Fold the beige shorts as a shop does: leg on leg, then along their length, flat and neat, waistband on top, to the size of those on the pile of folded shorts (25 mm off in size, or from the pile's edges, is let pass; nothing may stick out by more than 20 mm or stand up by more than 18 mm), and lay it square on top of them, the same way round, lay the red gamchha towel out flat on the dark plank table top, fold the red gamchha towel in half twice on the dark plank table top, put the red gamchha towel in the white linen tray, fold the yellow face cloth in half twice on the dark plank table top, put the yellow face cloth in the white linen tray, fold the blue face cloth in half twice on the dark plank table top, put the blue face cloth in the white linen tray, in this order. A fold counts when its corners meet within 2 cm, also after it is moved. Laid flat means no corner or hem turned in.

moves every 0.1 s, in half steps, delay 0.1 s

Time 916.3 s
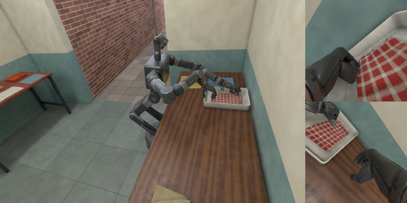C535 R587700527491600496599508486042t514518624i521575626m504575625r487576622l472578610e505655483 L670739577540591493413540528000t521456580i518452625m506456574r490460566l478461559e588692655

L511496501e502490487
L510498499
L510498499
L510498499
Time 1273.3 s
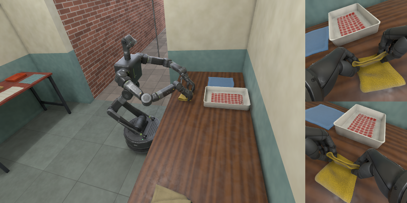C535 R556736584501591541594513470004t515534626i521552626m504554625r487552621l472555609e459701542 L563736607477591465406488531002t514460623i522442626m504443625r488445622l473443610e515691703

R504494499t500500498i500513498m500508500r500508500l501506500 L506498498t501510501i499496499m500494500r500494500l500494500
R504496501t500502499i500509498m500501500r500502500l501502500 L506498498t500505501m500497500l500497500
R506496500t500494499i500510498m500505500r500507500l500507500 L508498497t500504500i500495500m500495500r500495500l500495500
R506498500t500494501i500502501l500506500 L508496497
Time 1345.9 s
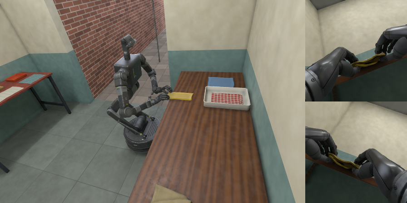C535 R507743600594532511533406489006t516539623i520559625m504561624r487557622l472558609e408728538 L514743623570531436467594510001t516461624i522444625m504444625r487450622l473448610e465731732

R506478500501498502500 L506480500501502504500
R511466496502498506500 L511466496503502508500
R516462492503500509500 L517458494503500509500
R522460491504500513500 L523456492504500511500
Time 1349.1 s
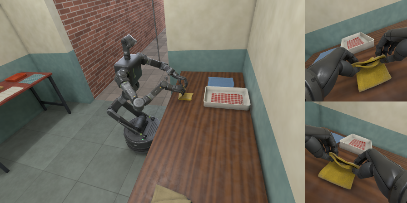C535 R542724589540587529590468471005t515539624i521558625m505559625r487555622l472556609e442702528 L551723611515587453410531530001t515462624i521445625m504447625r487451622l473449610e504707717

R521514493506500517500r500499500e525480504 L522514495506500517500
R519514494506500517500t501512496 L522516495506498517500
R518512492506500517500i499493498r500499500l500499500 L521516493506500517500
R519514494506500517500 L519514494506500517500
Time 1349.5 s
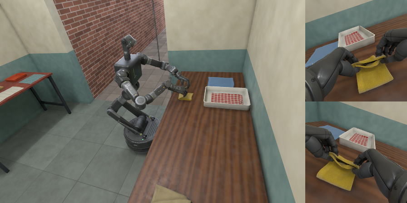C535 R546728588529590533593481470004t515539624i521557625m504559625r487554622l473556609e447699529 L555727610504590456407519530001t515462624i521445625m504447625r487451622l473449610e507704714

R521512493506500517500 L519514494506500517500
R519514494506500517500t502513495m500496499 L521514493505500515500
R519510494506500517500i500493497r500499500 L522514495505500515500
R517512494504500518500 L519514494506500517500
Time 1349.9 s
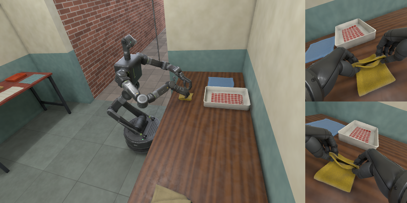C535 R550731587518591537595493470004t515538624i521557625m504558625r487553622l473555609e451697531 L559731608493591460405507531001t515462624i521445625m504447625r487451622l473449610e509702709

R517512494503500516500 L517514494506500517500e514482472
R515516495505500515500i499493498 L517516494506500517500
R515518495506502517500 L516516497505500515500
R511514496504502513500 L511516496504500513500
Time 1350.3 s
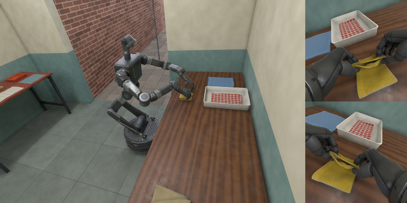C535 R553734586508592540595505470004t515538624i521557625m504558625r487552622l473555609e456695534 L562734607482591463405494531001t515462624i521445625m504447625r487451622l473449610e511699704

R508510497503500509500 L508510497503500509500
L502504499
R500500500501500502500 L498500501503498501500
hold
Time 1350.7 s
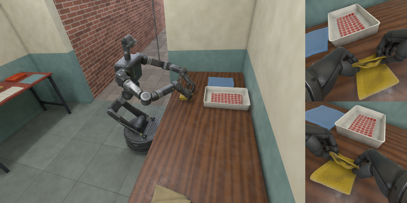C535 R554736585502591542595512470004t515538624i521556625m504558625r487552622l473555609e458695537 L564736607477591465406488531001t515462624i521445625m504447625r487451622l473449610e512698700

L498498501500500500500
hold
hold
hold
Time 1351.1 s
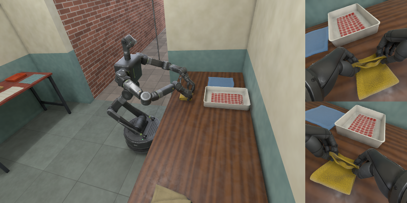C535 R554736585502591541594512469004t515538624i521556625m504558625r487552622l473555609e459694537 L564736607477591465406488531001t515462624i521445625m504447625r487451622l473449610e512698700

hold
hold
R496498499 L496498501
L494498502
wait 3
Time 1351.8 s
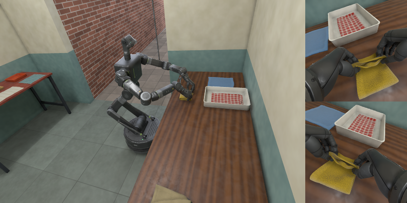C535 R554736585502591541594512469004t515538624i521556625m504558625r487552622l473555609e458695537 L563736607477591465406488531001t515462624i521445625m504447625r487451622l473449610e512698700

R499496503 L501498502
R499496504 L502498506
R500496506 L503498508
L501498508
R499498504 L499498504
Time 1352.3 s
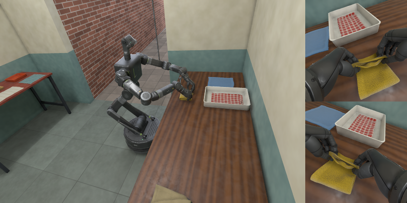C535 R554736586502591541594512469004t515538624i521556625m504558625r487552622l473555609e459695537 L564736608477591465406488531001t515462624i521445625m504447625r487451622l473449610e512698701

hold
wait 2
R498498501 Lt502487496i500507498m501503499r500499500
R500498500 L500496500t501493497i500503499m501500499r500495500l499496500
Rt501510497i500495498m500498499r500502500l500501500 L502496499t500500499i500498500m500497500r500493500l500494500
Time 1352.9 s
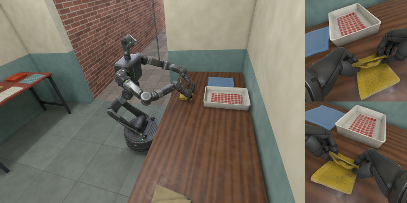C535 R554736586502591541594512469004t515538624i521556625m504558625r487552622l473555609e459695537 L564736608477591465406488531001t515462624i521445625m504446625r487451622l473449610e512698701

R502498499t501501499i500500499m500501500r500506500l500505500 L504496499501500502500t500502500i500497500m500496500r500492500l500494500
R503498497501500502500t501496500i500503500m500502500r500508500l500506500 L504498499t500505500i500495500m500494500r500492500l500493500
R505498496t500495500i500503500m500502500l500506500 L504498499i500496500l500494500
R506498498t500493501i500505501m500504501r500506500l500506500 L506498498t500506500i500495500m500495500r500495500l500493500
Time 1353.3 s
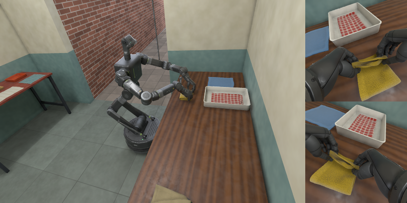C535 R555736585501591542594513469009t515535624i521559625m504559625r487559622l473560609e459694538 L565736608476591465406487531010t515466624i521440625m504441625r487441621l473440609e512698700

R506498500m500503500 L506496498t500503500i500497500
R508498497t500496500i500504500m500504500r500505500l500505500 L508496497502498499500t500504500i500496500m500496500r500495500l500495500
R508498497t500499500i500501500m500502500r500502500l500502500 L508496497
R508496497t500497500i500504500m500504500r500504500l500504500 L509498497t500504500i500496500m500496500r500496500l500496500
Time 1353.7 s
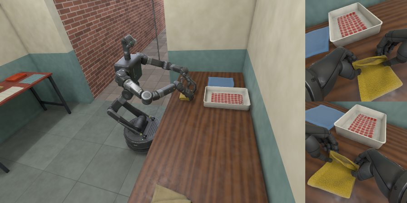C535 R557736585501591542594513470020t515529624i521564625m504564625r487565622l472566609e460694539 L566736607477591466406487530020t515471624i521436625m504436625r487435622l473433609e512697699

R509496497t500498500i500502500m500502500r500502500l500502500 L509498497r500497500
R509496497t500495500i500505500m500505500r500505500l500505500 L509498497t500504500i500496500m500496500r500496500l500496500
R508498497t500498500i500501500m500502500r500501500l500502500 L508496497
R506498498t500495500i500505500m500505500r500505500l500505500 L506496498t500505500i500496500m500495500r500496500l500496500
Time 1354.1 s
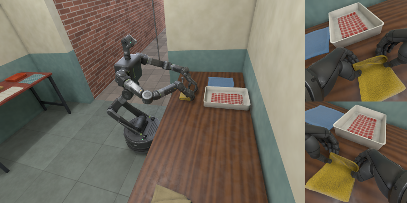C535 R559736584501591542594513470028t515526625i521568626m504568625r487569622l472570609e462694540 L569736607477591466406487530028t515475624i521431625m504432625r487431622l473429609e513697697

R506496498t500498500i500502500m500502500r500501500l500502500 L504494499t500503500m500497500
R504488499t500494500i500506500m500506500r500506500l500506500 L504490499t500505500i500496500m500495500r500495500l500495500
R501480497t501498500i500502500m500501500r500501500l500502500 L502482499m500497500r500497500l500497500
R498474501t501495500i500505500m500505500r500505500l500505500e505484496 L500474500t500505500i500496500m500496500r500496500l500496500
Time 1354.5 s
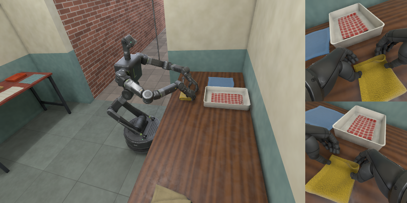C535 R560735584501591542594513469037t514521625i521573626m504573625r487573622l472575610e463693541 L570735606477591466406487530037t515479624i521427625m504426625r487426622l473424610e513696696

R498470501t500498500i500501500m500501500r500502500l500501500 L496468501t501503500
R494464502t500495500i500505500m500505500r500505500l500505500 L495462504t501504500i500496500m500497500r500496500l500496500
R492458503t500498500i500501500m500502500r500502500l500502500 L493458504
R491458503t500496500i500504500m500504500r500504500l500504500 L491458503t500503500i500497500m500497500r500497500l500497500
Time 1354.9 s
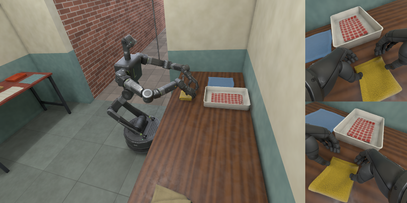C535 R560729584501591542594513469045t515517625i521577626m504577625r487577622l472579610e463690540 L570729606477591466405487530046t515484624i521423625m504423625r487422622l473420610e514694696

R491462503t500498500i500502500m500501500r500502500l500501500 L491462503i500498500r500498500
R490470501t500497500i500503500m500503500r500503500l500502500 L491472503
R491478499 L493478504t500502500i500498500m500499500r500499500l500499500
R489484493t500498500i500502500l500502500 L495484510i500499500r500499500
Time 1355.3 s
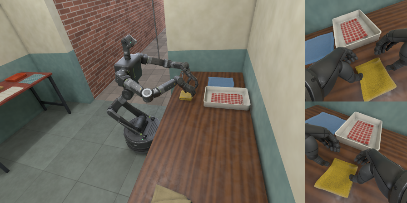C535 R558723584501591542594513469050t515514625i521579626m504580625r487580622l472582610e463688538 L568723607477591466405487530050t515486624i521420625m504420625r487420622l473417610e515692697

R487486487m500501500r500501500 L497484516i500499500m500499500r500499500
R485486480 L499486522l500499500e502492520
R484488476t500499500i500501500m500501500l501501500 L501488527i500499500m500499500r500499500e501492523
R483490468 L502490531e500494525
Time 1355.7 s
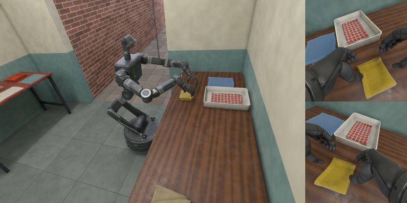C535 R556720581501591542594513469053t515513625i521581626m504581625r487581622l472583610e461687536 L568720610477591466405487530053t515487624i521419625m504419625r487419622l473416610e515691700

R482492464 L506492536
R480494458 L506494538
R479494456 L507494542
R481494462 L506494536
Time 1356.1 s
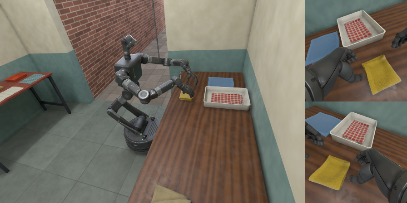C535 R553719574501591542594513469054t515512625i521581626m504581625r487581622l473584610e457687531 L569719617477591466405487530053t515487624i521419625m504419625r487418622l473416610e515690705

R484496471e484492484 L503496528
R491498486 L501498515
R497498492
hold
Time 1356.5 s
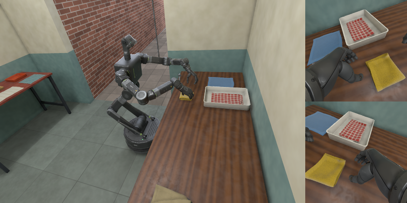C535 R550719569501591542594513469054t515512625i521581626m504581625r487581622l473584610e453685528 L570719622477591466406487530053t515487624i521419625m504419625r487418622l473416610e514690710

hold
hold
R498496507497500497500 L490496516498500494500
R498496513494500496500 L484496535496500489500
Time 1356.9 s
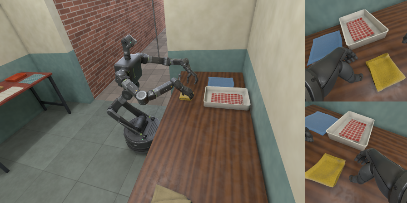C535 R551719568501591542594513469054t515512625i521581626m504581625r487581622l473584610e453686528 L570719622477591466406487530053t515487624i521419625m504419625r487418622l473416610e514690710

R497498522490502495500 L475498559494500483500
R497498528487504494500 L466498570496502480500i500501500m500501500r500501500l500501500
R497498530485506494500 L459500575495500478500
R499498528486508496500 L458500571494500477500t500499500m500499500
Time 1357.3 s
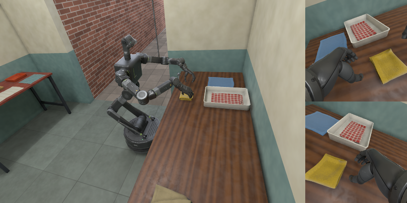C535 R551719573506593535594507467054t515512625i521581626m504581625r487581622l473584610e454686528 L566719633488592463405500531053t515488624i521419625m504419625r487419622l473416610e509692723

R499498528486510496500 L456502565494500477500m500500501
R499498528488510496500i500499500m500499500l500499500 L456502557494502477500r500501500l499501500
R499500528489510497500 L452502545492502477500t500495500i500503500m500502500
R498500526490510501500 L449500538492500477500t500499500i500501500m500501499
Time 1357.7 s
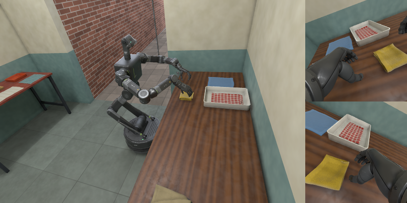C535 R551719578510596526592501461054t515512625i521581626m504581625r487581622l473583610e457686531 L558719645503591460406516530052t515487624i521420625m504419626r487419622l472417610e499694740

R499500528491512503500 L444502527492500477500
R498500526491514503500t500501500 L442504521492500477500t500501500m500501500r500501500l500501500e451496550
R499502528491518503500 L436508517492502477500
R497504528491520503500 L435510515492502477500m500499500
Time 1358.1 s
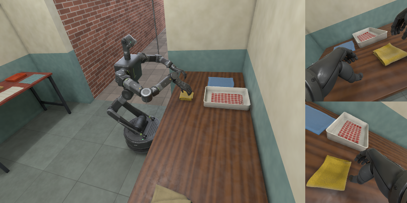C535 R551720583510598519588500453053t515513625i521581626m504581625r487581622l473583610e462685536 L548720651517587455410533529049t515485624i521421625m504421625r487420622l472418610e489693752

R497504528489522506500 L433514514492500475500i500501500m500501500
R498508526490524508500r500499500e535490541 L432516512490500476500i500500501m500500501r500501500
R498508526492526507500i500499500 L434518509490500476500t500495500i500502500m500501500
R498510526492528507500 L435518509492502475500t500500501i500501500
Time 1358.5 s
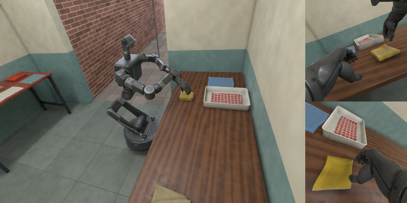C535 R551722588509599511580500440053t515513625i521581626m504581625r487581622l473583610e468685543 L535723653531581449417549527049t515485624i521421626m504421626r487421622l472419610e478695759

R498510526492528507500 L439520507492502475500t500500501
R497510524494526506500 L442522504492500475500t500501500m500501500l500501500
R497512522494526506500 L448524501492500475500e436538504
R496512520494524506500 L453522499492500475500
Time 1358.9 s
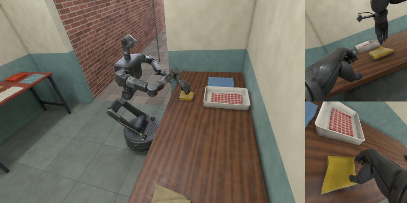C535 R551724593505600505567500426052t515513625i521580626m504581625r487581622l473583610e474684553 L524727655543571445426563524047t515484625i521422625m504422625r487421622l472419610e465700762

R498512520494524506500 L458524495492500475500
R498514520496522508500 L463526491492500475500
R499514517496522508500 L466528486494500475500
R499514515496522508500 L467530482494500475500
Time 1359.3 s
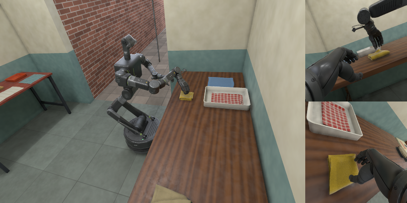C535 R550727597501600500554500416052t515513625i521580626m504581625r487581622l473583610e478685563 L517732654554560441438576520047t515484624i521422625m504422625r487421622l472419610e452710761

R499516515496520506500e515490546 L468532475494500475500
R499516515496520506500e514482542 L472532471492500475500
R499512511497516505500e513480534 L479526473493502479500
R500510506499512504500e508486525 L485520480495502485500
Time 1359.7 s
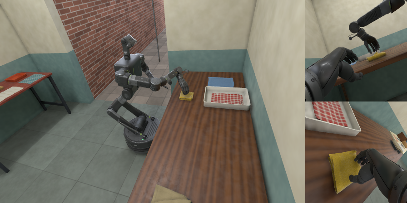C535 R550730600496600498542499409052t515513625i521580626m504581625r487581622l473583610e481683571 L511738649563547439451586516047t515484624i521422625m504422625r487421622l472419610e442719754

L492508488499500490500
R498500501500502500500
L497498497
hold
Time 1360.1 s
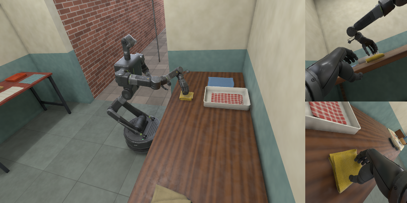C535 R550731601495600498538500408052t515513625i521580626m504581625r487581622l473583610e482681575 L510740647566543438456589514047t515484624i521422625m504422625r487421622l472419610e441722751

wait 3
R501498496 L499498498
hold
hold
L499498498
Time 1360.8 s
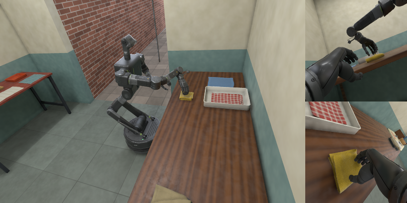C535 R550731601495600498538500408052t515513625i521580626m504581625r487581622l473583610e482681575 L510740647566543438456589515047t515484624i521422625m504422625r487421622l472419610e442722751

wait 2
R497500499
R497504499
R497506499e503492501
R499508498e503488501
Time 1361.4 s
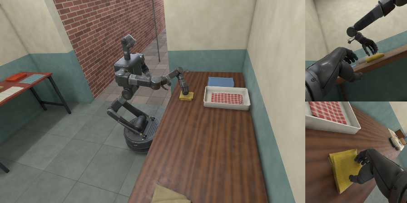C535 R550732601495600498538500408052t515513625i521580626m504581625r487581622l473583610e482682574 L510740647566543438456589515047t515484624i521422625m504422625r487421622l472419610e442723751

R499508498500502500500e503492501
R497512499e501502502
R497512499
R499510498
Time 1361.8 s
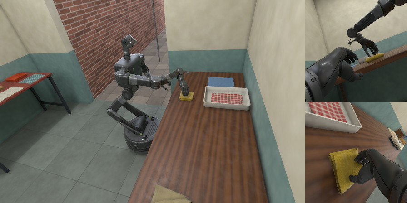C535 R550734601495600498537500407052t515513625i521580626m504581625r487581622l473583610e482681575 L510740647566543438456589515047t515484624i521422625m504422625r487421622l472419610e442723751

R499510498
R497510499
R497512499
R497512499
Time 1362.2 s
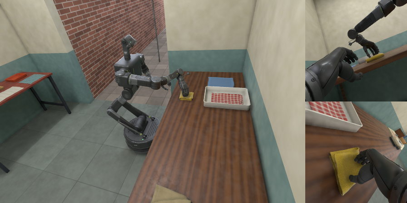C535 R550737600495600498537500407052t515513625i521580626m504581625r487581622l473583610e482682575 L510740647566543438456589515047t515484624i521422625m504422625r487421622l472419610e442723751

R499512498
R499510498
R499508498m500499500
R497496499t501501500
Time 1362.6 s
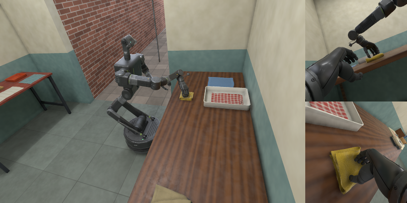C535 R550739600495600498537500407052t514513625i521580626m504580625r487581622l473583610e482683575 L510740647566543438456589515047t515484624i521422625m504422625r487421622l472419610e442723751

hold
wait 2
R499500498
Ri500500499
R499500498502498499500t501501499
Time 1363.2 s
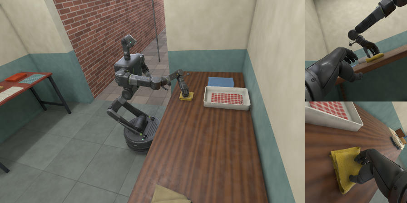C535 R550738600495600498538500407052t515513625i521580626m504580625r487581622l473583610e482683575 L510740647566543438456589515047t515484624i521422625m504422625r487421622l472419610e442723751

R497504499502492499500
R497504497500484500500
R499502496500476500500t500501500
R499502496500470500500
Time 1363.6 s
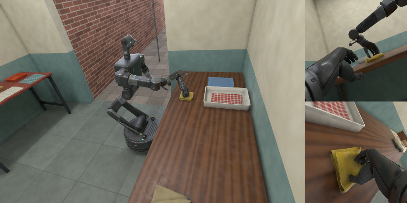C535 R550739600495600497544500410051t516514624i521580625m504580625r487580622l473583610e481683573 L510740647566543438456589515047t515484624i521422625m504422625r487421622l472419610e442723751

R498502494500468500500t499501501i500500501
R496502495500466500500
R496500495500468500500t498501501
R497502497500468500500m500501500
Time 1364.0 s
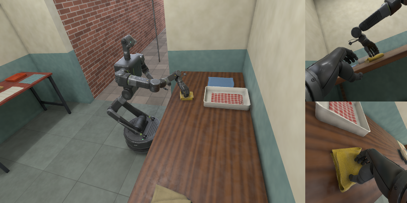C535 R550738600496600496562500421050t516514624i521580625m504579625r487580622l473583610e480683567 L510740647566543438456589515047t515484624i521422625m504422625r487421622l472419610e442723751

R497502497502468499500t498500500
R497502497502468499500e489492466
R496502495500466500500
R497502497500466500500t498499500
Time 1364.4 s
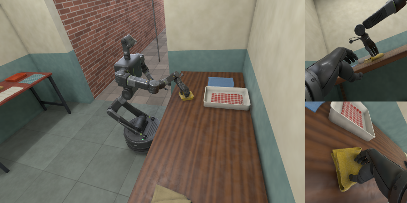C535 R549738599497600496577500436050t515515625i521580626m504580625r487580622l473583610e478683560 L510740647566543438456589515047t515484624i521422625m504422625r487421622l472419610e442723751

R497502497500468500500
R497502497500468500500t498498500m500501501
R495502497500468500500
R494502496501468502500
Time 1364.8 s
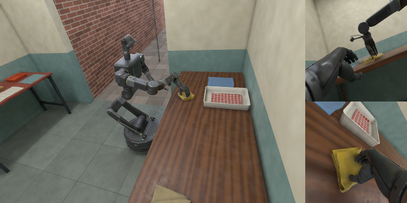C535 R549738599498600495589500454051t515514625i521580626m504580625r487580622l473583610e475682554 L510740647566543438456589515047t515484624i521422625m504422625r487421622l472419610e442722751

R494502496501468502500t499499499m500501500
R495502497500466500500i500499500
R495502497502466499500
R495502497502466499500t499499500e487492473
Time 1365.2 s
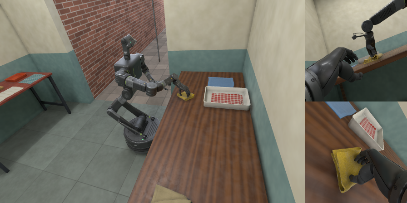C535 R548738599499600494597500475052t515514624i521580626m504580625r487580622l473583610e473681549 L510740647566543438456589515047t515484624i521422625m504422625r487421622l472419610e442722751

R493502498502468499500
R494502500500468500500
R493502498501468502500
R493502498501468502500
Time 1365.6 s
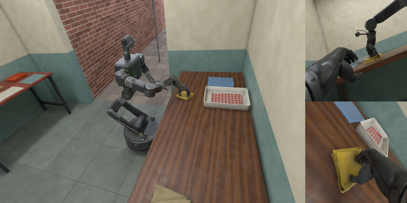C535 R548738598500600494600500496052t515514624i521580626m504580625r487580622l473583610e470680544 L510740647566543438456589515047t515484624i521422625m504422625r487421622l472419610e442723751

R493502498500468500500t500499501
R492502501500466500500
R491502499500468500500
R492502501500468500500i501499499
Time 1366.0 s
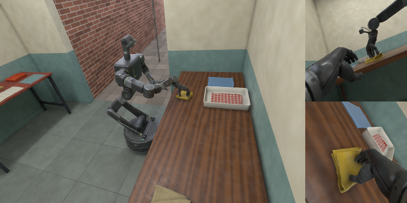C535 R547738598501600494598500517052t515514625i521580626m504580625r487580622l473583610e468679540 L510740647566543438456589515047t515484624i521422625m504422625r487421622l472419610e442723751

R492502501500468500500
R491502499501468502500
R491502499501468502500e494490489
R491502499500466500500e494490489
